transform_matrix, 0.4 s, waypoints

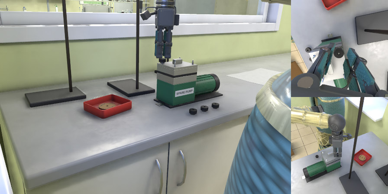R 735 -262 184, 1 0 -100, 87 -50 1, 32. Camera 33 302 320, 77 -54 -32, -57 -82 2
matrix: 0.495 0.869 0.012 0.735 0.869 -0.495 0.001 -0.262 0.007 0.010 -1.000 0.184; gripper: 0.032

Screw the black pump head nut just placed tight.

matrix: -0.338 0.941 0.008 0.735 0.941 0.338 0.005 -0.262 0.002 0.009 -1.000 0.185
